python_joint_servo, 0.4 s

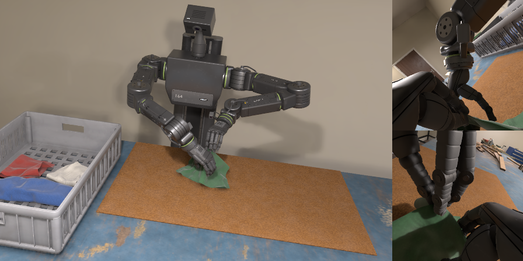R joints 84 2 -91 50 120 -60 -30, 558 116 57, -30 9 -95, 29 96 0, 39, tips 13 13 105, 18 65 105, 3 65 105, -10 65 102, -23 68 92. L joints 100 57 -111 132 19 -52 86, 519 121 123, 43 -16 -89, -83 31 -45, 0, tips 11 -32 105, 19 -41 105, 2 -39 106, -11 -39 102, -23 -40 92. Torso joints 624. Base. Camera 1873 167 807, -91 -7 -41, -12 99 10
right.servo_j([1.468, 0.042, -1.584, 0.880, 2.090, -1.047, -0.516])
right.gripper.move(0.039)
right.move_thumb(0.013, 0.013, 0.105)
right.move_index(0.018, 0.065, 0.105)
right.move_middle(0.003, 0.065, 0.105)
right.move_ring(-0.010, 0.065, 0.102)
right.move_little(-0.023, 0.068, 0.092)
left.servo_j([1.750, 0.999, -1.931, 2.297, 0.337, -0.903, 1.492])
left.gripper.move(0.000)
left.move_thumb(0.011, -0.032, 0.105)
left.move_index(0.019, -0.041, 0.105)
left.move_middle(0.002, -0.039, 0.106)
left.move_ring(-0.011, -0.039, 0.102)
left.move_little(-0.023, -0.040, 0.092)
torso.move(0.624)
base.move(0.000, 0.000, 0.000)

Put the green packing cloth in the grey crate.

right.gripper.move(0.025)
right.move_thumb(0.013, 0.020, 0.105)
right.move_index(0.018, 0.056, 0.105)
right.move_middle(0.003, 0.057, 0.105)
right.move_ring(-0.010, 0.057, 0.102)
right.move_little(-0.023, 0.061, 0.092)
left.move_thumb(0.014, -0.053, 0.097)
left.move_index(0.016, -0.030, 0.100)
left.move_middle(0.004, -0.033, 0.103)
